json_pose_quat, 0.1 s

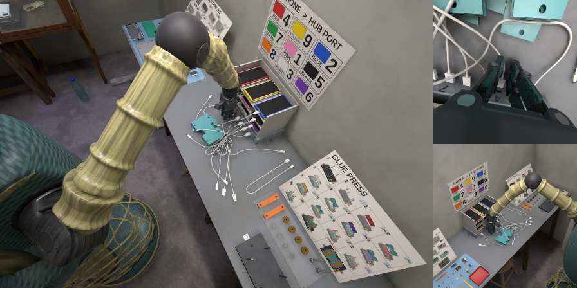R 823 -216 34, 6 -4 -100, 49 87 -1, 15. Base. Camera 191 -501 943, 44 21 -87, 59 -80 10
{"arm": {"position": [0.823, -0.216, 0.034], "rotation": [0.033, 0.252, 0.967, -0.011], "gripper": 0.015}, "base": [0.000, 0.000, 0.000]}

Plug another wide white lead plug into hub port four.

{"arm": {"position": [0.825, -0.218, 0.034], "gripper": 0.000}}
